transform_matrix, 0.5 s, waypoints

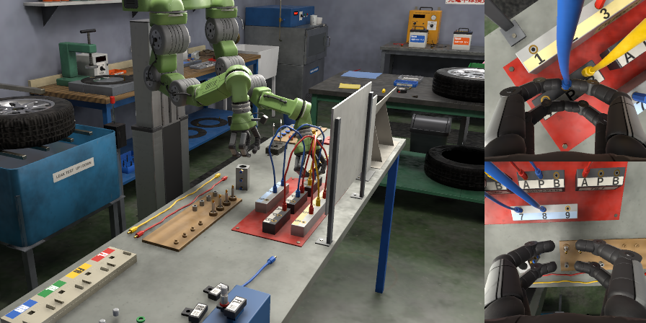R 477 -349 176, 14 0 -99, -1 -100 0, 27, tips 18 -21 131, 18 22 131, -18 21 131, -18 -21 130. L 634 -123 47, 33 -24 -91, -58 -81 0, 9, tips 18 13 131, 18 -12 130, -18 -5 129, -18 5 129. Base. Camera 1175 -1773 720, -42 84 -34, 89 45 1
right matrix: 0.990 -0.009 0.138 0.477 -0.009 -1.000 -0.003 -0.349 0.138 0.001 -0.990 0.176; gripper: 0.027; thumb: 0.018 -0.021 0.131; index: 0.018 0.022 0.131; middle: -0.018 0.021 0.131; ring: -0.018 -0.021 0.130
left matrix: 0.739 -0.585 0.334 0.634 -0.533 -0.811 -0.240 -0.123 0.411 -0.001 -0.911 0.047; gripper: 0.009; thumb: 0.018 0.013 0.131; index: 0.018 -0.012 0.130; middle: -0.018 -0.005 0.129; ring: -0.018 0.005 0.129
base: 0.000 0.000 0.000

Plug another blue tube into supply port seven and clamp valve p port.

right matrix: 0.990 -0.009 0.138 0.478 -0.009 -1.000 -0.002 -0.349 0.138 0.001 -0.990 0.175; gripper: 0.028; ring: -0.018 -0.021 0.131
left matrix: 0.800 -0.587 0.122 0.624 -0.580 -0.809 -0.091 -0.117 0.152 0.002 -0.988 0.045; gripper: 0.000; thumb: 0.018 -0.005 0.119; index: 0.018 0.017 0.103; middle: -0.018 0.020 0.107; ring: -0.018 -0.020 0.108
